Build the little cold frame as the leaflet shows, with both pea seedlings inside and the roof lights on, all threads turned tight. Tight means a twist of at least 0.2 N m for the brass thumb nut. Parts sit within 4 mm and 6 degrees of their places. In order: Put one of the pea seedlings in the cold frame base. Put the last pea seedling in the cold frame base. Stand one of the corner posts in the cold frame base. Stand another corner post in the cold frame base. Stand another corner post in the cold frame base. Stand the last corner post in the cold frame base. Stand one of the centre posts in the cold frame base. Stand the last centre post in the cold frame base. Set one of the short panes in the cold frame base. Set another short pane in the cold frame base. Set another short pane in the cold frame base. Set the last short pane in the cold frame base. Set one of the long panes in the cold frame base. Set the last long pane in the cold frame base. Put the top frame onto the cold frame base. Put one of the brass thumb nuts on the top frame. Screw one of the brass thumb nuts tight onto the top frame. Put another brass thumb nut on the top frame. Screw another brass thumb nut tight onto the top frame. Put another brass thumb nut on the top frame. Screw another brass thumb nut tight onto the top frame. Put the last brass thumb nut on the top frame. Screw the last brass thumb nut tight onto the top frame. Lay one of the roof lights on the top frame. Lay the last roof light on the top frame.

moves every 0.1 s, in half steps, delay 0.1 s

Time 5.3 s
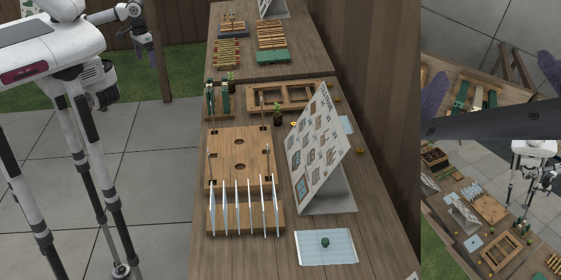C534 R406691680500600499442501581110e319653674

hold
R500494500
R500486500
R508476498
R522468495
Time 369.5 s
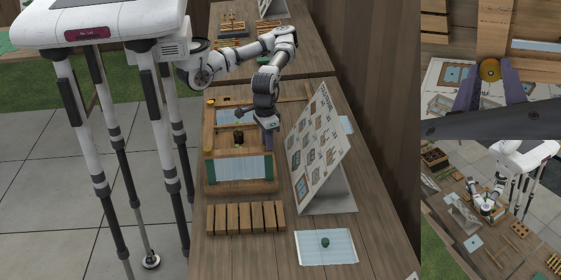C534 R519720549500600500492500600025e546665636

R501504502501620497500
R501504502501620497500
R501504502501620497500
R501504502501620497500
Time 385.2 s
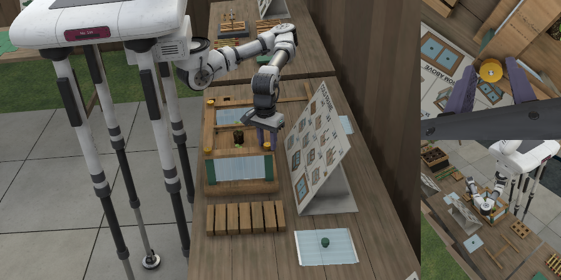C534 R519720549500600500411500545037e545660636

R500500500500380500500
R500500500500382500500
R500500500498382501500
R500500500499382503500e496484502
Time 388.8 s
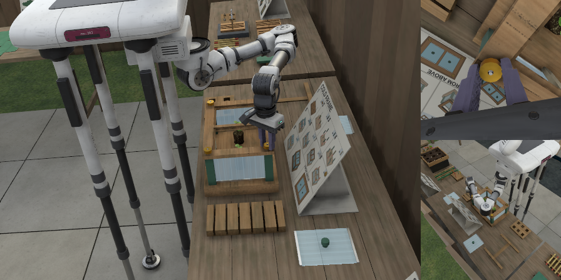C534 R520720549500600500445500583026e546664636

R500498500499620498500
R500498500501618497500
R500498500501618497500
R500498500501618497500
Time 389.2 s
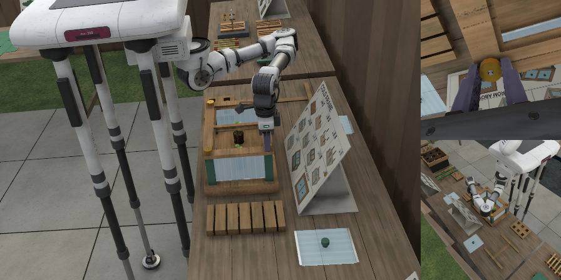C534 R520720549500600500529500596025e546666635

R500498500502618499500e503520496
R500498500502620499500
R500498500500620500500
R500498500501618497500
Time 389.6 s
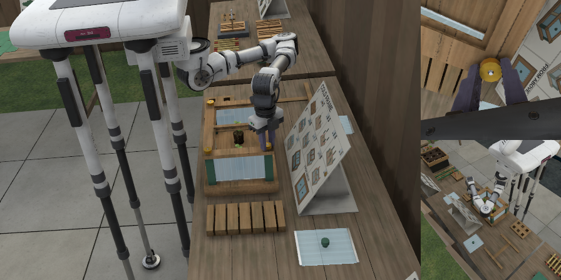C534 R519720549500600500596500529025e546670635

R500498500501610497500
R500498500499570498500
R500498500499526498500
hold
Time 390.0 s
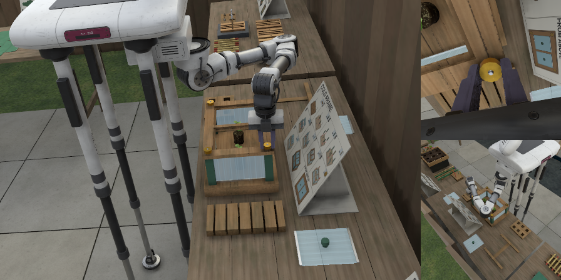C534 R519720549500600499599500487025e546672635

hold
R500498500500494500512
R500498500500482500500
R500498500500444500500
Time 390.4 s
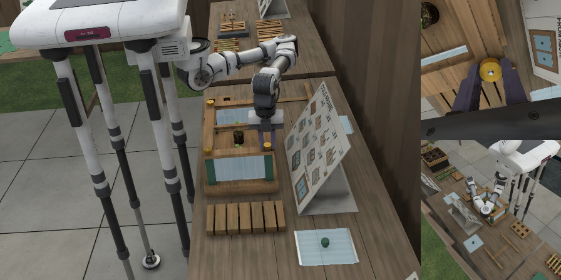C534 R519720549500600499600500498025e546671635

R500498500500404500500e502490499
R500500500500386500500
R500500500499382503500
R500500500499382503500
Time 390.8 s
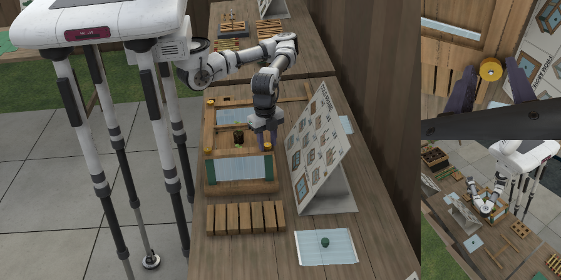C534 R519720549500600500577500564037e546669635

R500500500499380503500e498488501
R500500500500380500500
R500500500500382500500
R500500500499382503500e498490501
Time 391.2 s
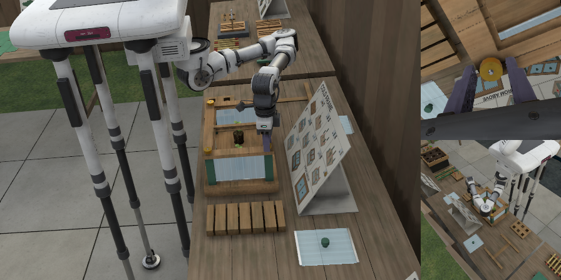C534 R519720549500600500488500599037e546665635

R501500502499382503500
R500500500498382501500
R500500500498382501500
R500500500498380501500
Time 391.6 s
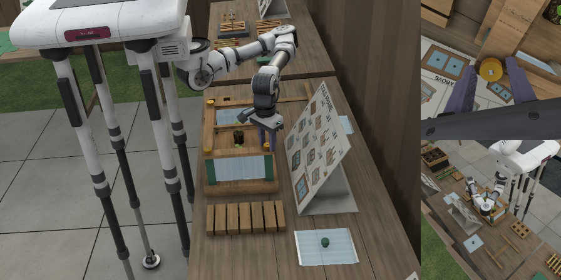C534 R520720549500600500423500564037e545662636

R500500500499380503500e497486499
R500500500499382503500
R500500500500382500500
R500500500500382500500
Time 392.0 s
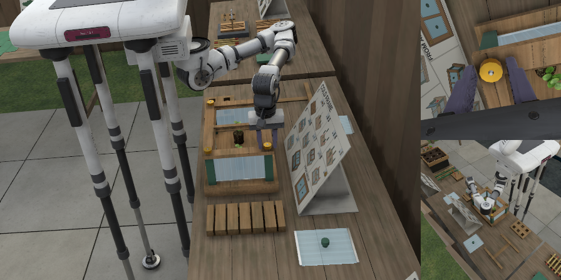C534 R520720549500600500402500481037e545657636

R498500501498382501500e496484502
R500500500498380501500
R500500500499380503500
R500500500499382503500
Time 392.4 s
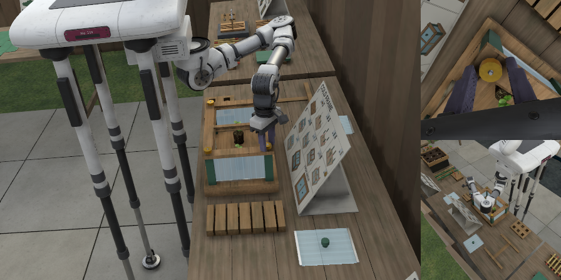C534 R520720549500600500452500412037e544653636

R500500500498382501500
R500500500500382500500e496478497
R500500500501382502500
R500500500499382503500
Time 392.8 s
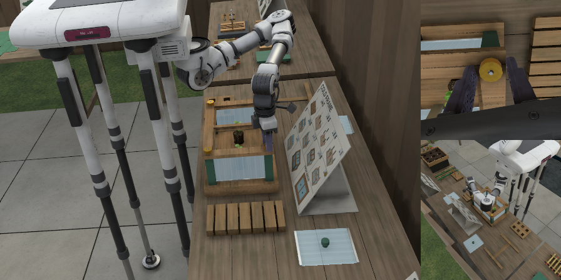C534 R520720549500600500546500411037e543648635

R500500500498390501500
R498500501500430500500
R500500500500474500500
R500500500
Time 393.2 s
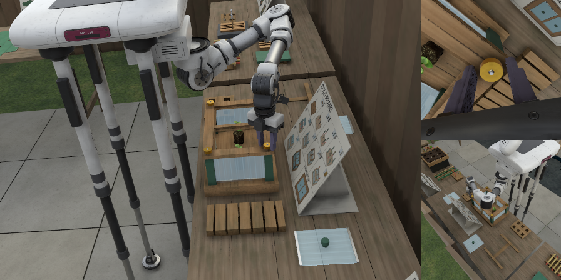C534 R519720549500600499579499438037e542644635

hold
R500500500500502500463
R500500500500506500500
R500500500500518500500
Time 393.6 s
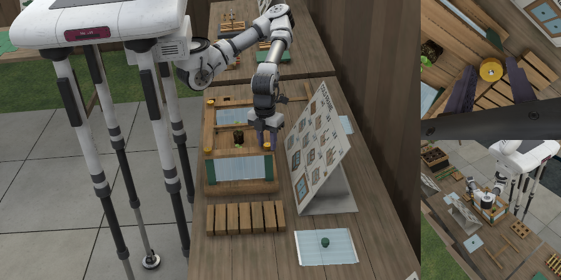C534 R520720549500600499578499437037e542644635

R500500500500556500500
R500500500502596499500e509530500
R500500500502616499500
R500500500501618497500
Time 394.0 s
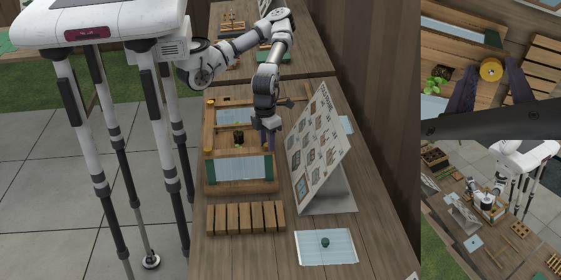C534 R520720549500600500528500404026e543649635

R500500500499618498500
R500500500500620500500
R500500500500620500500
R500500500501620497500e505528497
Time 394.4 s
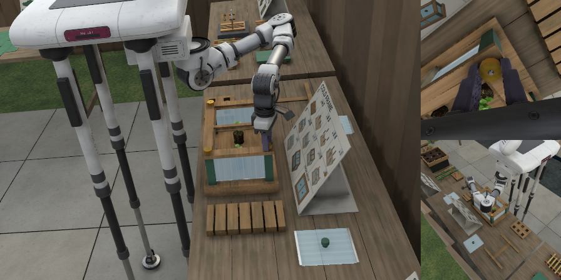C534 R520720549500600500444500417025e544653636

R500498500501620497500
R500498500501620497500
R500498500502618499500
R500498500502618499500
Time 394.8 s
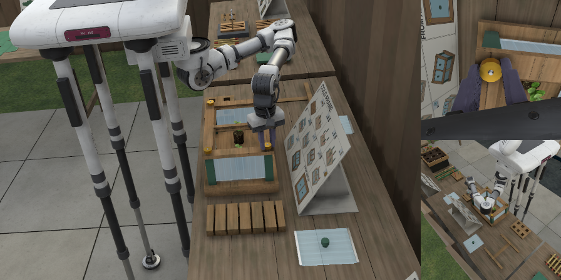C534 R520720549500600500400500491025e545658636

R500498500499620498500
R500498500499620498500e502526499
R500498500501620497500
R500498500501620497500
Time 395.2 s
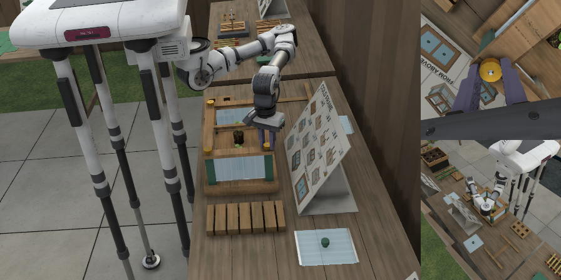C534 R520720549500600500430500571025e546663636

R500498500501620497500
R500498500501618497500
R500498500499618498500
R500498500499620498500
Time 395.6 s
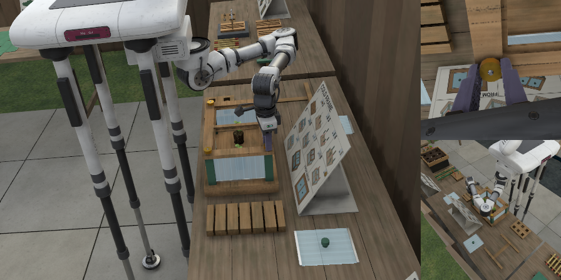C534 R520720549500600500510500600025e546666636

R500498500501620497500e503522496
R500498500501620497500
R500498500501620497500
R500498500500614500500
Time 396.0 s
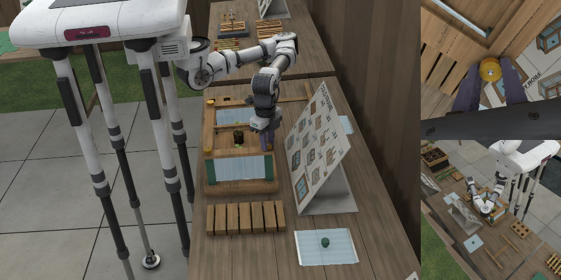C534 R520720549500600500582500557027e546670635

R500498500500574500500
hold
hold
hold
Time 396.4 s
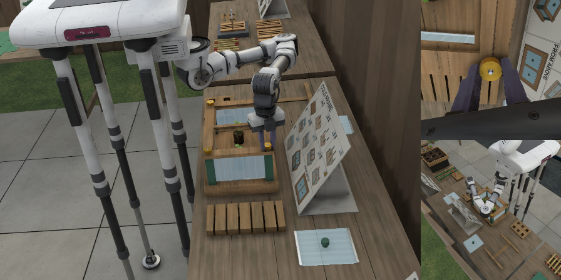C534 R520720549500600499596500527025e546670635

R500500500502546499500
R500500500501586497500
R501500502499566498500
R501500502500526500500
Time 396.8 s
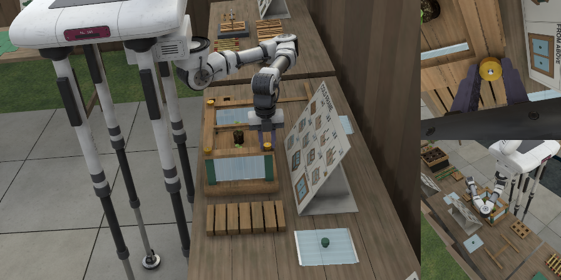C534 R519720549500600499599500488027e546671635

hold
hold
R500500500500500500520
hold
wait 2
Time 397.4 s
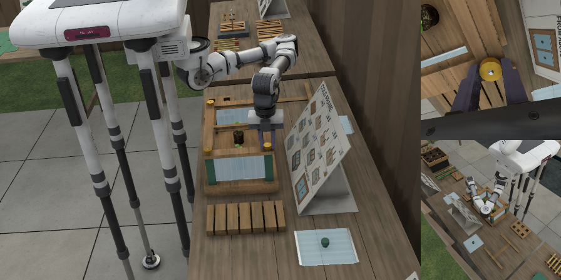C534 R519720549500600500599500486030e546671635

hold
hold
hold
hold
R500490500
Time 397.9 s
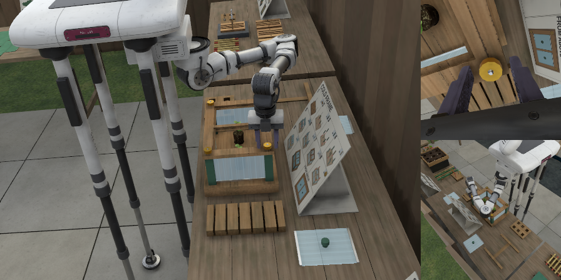C534 R519720549500600500599500486046e546671635

R501478502
R504460505500496500500
R510446513500492500500
R525446530500480500500e482480533
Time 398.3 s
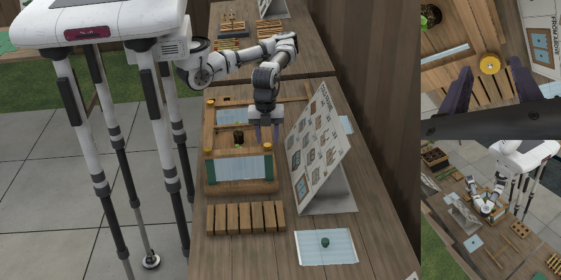C534 R521712550500600499599500489046e546667636

R539456550502466499500e471488556
R553468566500454500500
R563478576500446500500e443488589
R566484584500442500500e428464592
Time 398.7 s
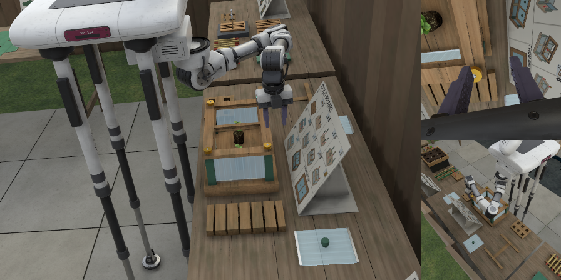C534 R531705563500600499598500520046e537665652

R567484586502440499500e427460583
R569482585502440499500e432472567
R569482585500440500500
R570482586500440500500
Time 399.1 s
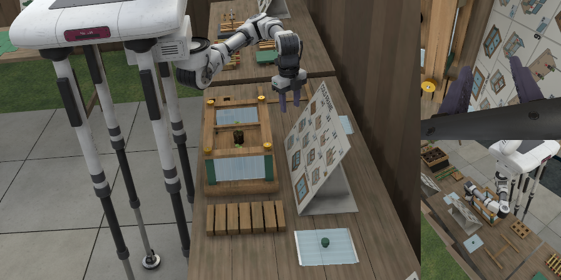C534 R548701584500600500576500565046e522659667

R570484586500442500500
R569484585500442500500e450468530
R569484585500440500500e451450523
R567480586502440499500e461458516
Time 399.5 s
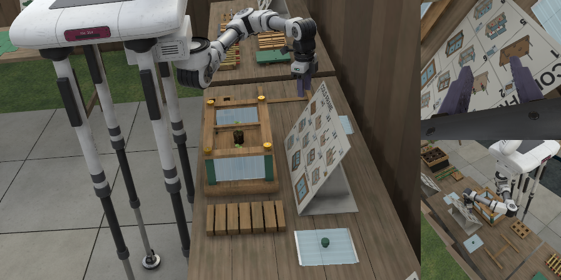C534 R561698600500600499546501589046e511653674

R569482585502440499500
R570482586502440499500
R569486585500442500500
R568496583499442498500
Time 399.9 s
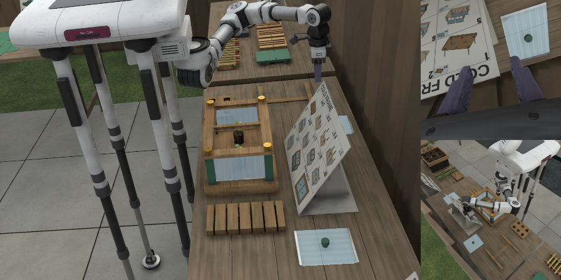C534 R577694621499600500497500600046e508650676

R567514581499444498500
R559542574502450499500
R551568560502458499500
R536590543501468497500
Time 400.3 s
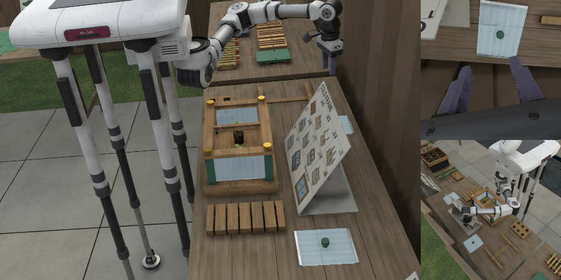C534 R588702634499600500466500594046e509653676

R524604528499480498500
R514610516499490498500
R507610506
R502606499
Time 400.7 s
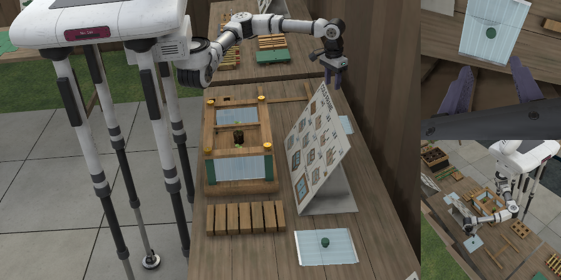C534 R591725639500600500456500590046e510664677

R501600497500500500500
R501580497
R500558500
R500534500
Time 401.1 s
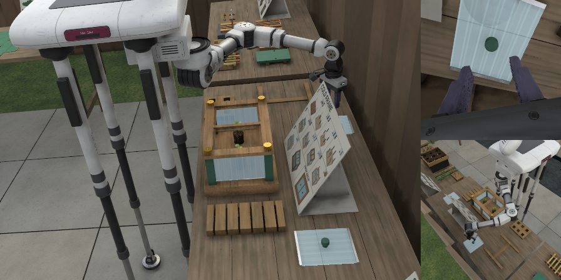C534 R592742638499600500456500590046e511672677

R500518500
hold
hold
hold
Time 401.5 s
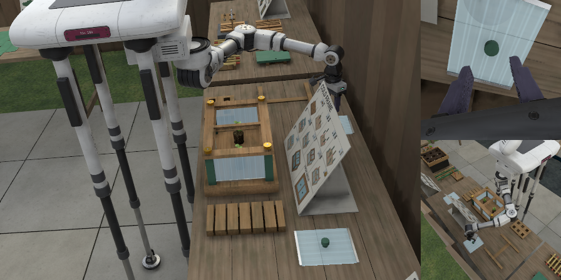C534 R592745638500600500456500590046e511674676

R498508501
R498518501
R496536502501500502500
R496550500
R497556499
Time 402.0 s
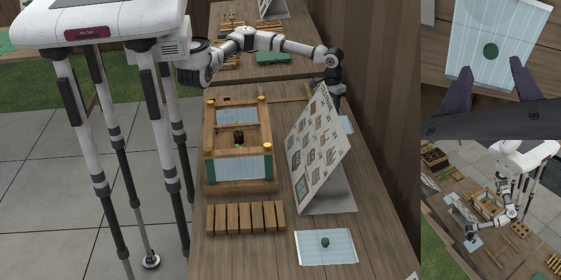C534 R591750639499600500456499590046e511677676

R500554500
R500544500
R500534500
R500522500
